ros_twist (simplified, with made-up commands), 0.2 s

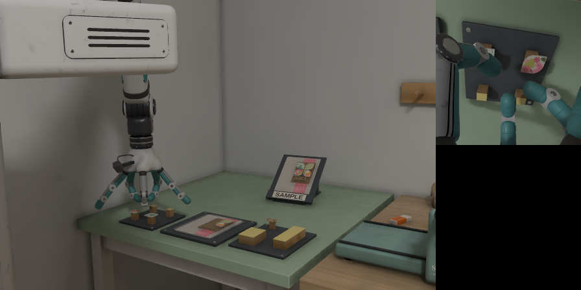R 423 480 52, 0 -1 -100, 48 88 0, 33, tips 0 -24 133, 113 -37 129, 15 20 133, -14 19 133, -108 -35 133. Base. Camera -152 -584 404, 60 78 -17, 79 -61 -2

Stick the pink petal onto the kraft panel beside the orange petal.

twist: {linear: {x: -0.069, y: 0.087, z: -0.021}, angular: {x: 0.00, y: 0.00, z: -0.06}}
gripper: {position: 0.033}
thumb: {thumb_x: 0.000, thumb_y: 0.000, thumb_z: 0.000}
index: {index_x: 0.000, index_y: 0.000, index_z: 0.000}
middle: {middle_x: 0.000, middle_y: 0.000, middle_z: 0.000}
ring: {ring_x: 0.000, ring_y: 0.000, ring_z: 0.000}
little: {little_x: 0.000, little_y: 0.000, little_z: 0.000}
cmd_vel: {linear: {x: 0.000, y: 0.000}, angular: {z: 0.00}}
